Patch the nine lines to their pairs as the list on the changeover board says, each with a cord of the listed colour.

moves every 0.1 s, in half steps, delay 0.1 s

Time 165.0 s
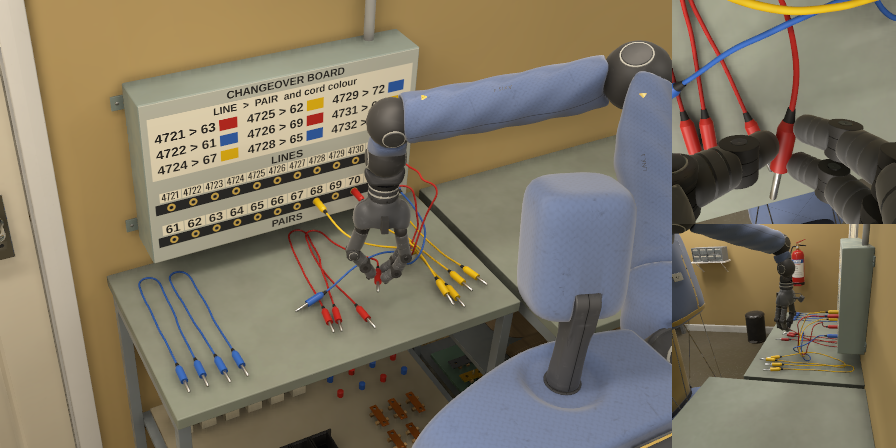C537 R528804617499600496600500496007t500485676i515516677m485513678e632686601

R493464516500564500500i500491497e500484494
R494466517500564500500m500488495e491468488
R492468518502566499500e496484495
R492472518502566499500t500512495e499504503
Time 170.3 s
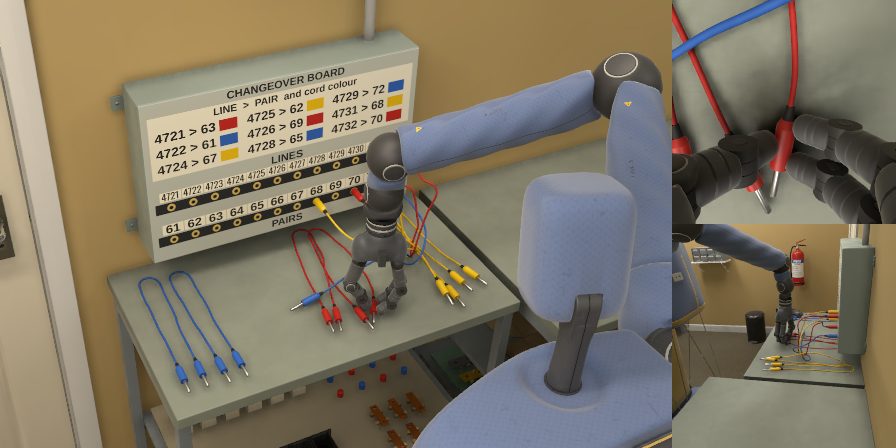C537 R528825613498600494600503509007t500484676i515515677m485512678e628693604

hold
R499492496500502500500
R499476498502504499500
R498452501501512497500
R498434501501524497500e500468489
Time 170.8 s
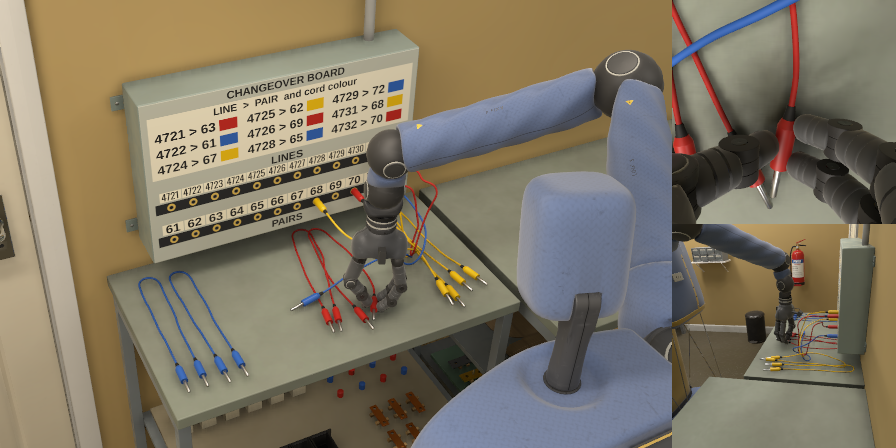C537 R528820613498600495600502504007t500485676i515516677m485513678e629690603

R497428508503544497500
R493432516501560497500
R495446519499564498500
R494454522499566498500
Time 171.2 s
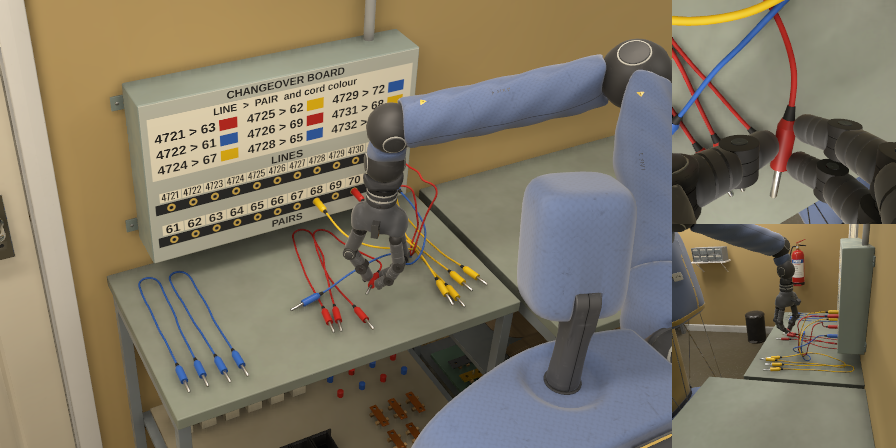C537 R527806617498600496593500464007t500485676i515516677m485513678e631685601

R493460520500566500500e504498499
R493462520502566499500
R495464519502566499500
R494468522500566500500e500502500
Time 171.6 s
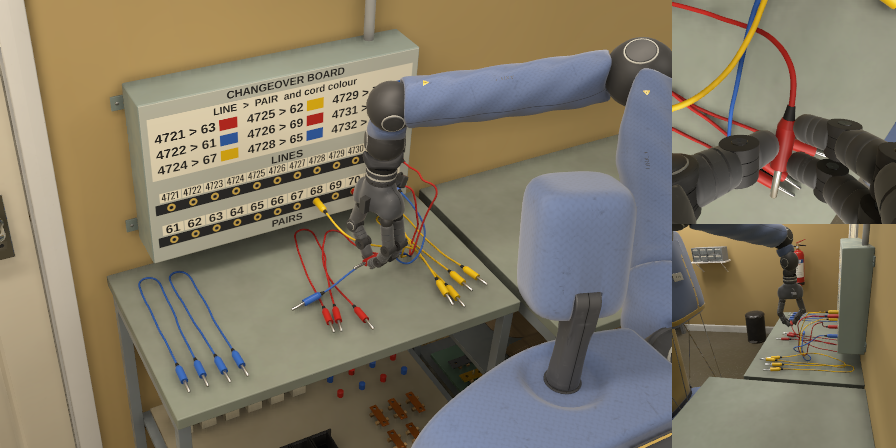C537 R526798622496600497563500423007t500485676i515516677m485513678e632685601

R493472524500566500500e488478492
R493474524502566499500e486478493
R490474523502566499500e491496499
R493478524500566500500t500506498i500496499m500493497e491512506
